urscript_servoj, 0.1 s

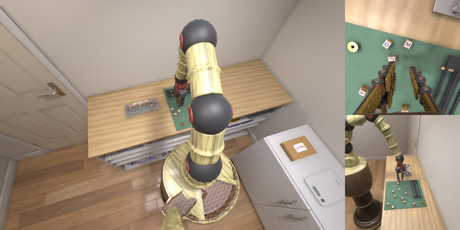R joints 32 25 36 95 3 22 -119, 475 -268 100, 2 1 -100, 100 -10 1, 28. Torso joints 402. Base. Camera 30 147 1016, 38 -30 -88, -62 -79 0
servoj([0.5537, 0.4417, 0.6359, 1.6635, 0.0476, 0.3883, -2.0704])
rq_move(200)
set_torso([0.402])
set_base([0.000, 0.000, 0.0000])

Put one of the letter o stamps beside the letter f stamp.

servoj([0.6839, 0.4275, 0.6468, 1.6811, 0.0183, 0.3765, -2.2599])
set_base([0.000, 0.000, -0.0001])
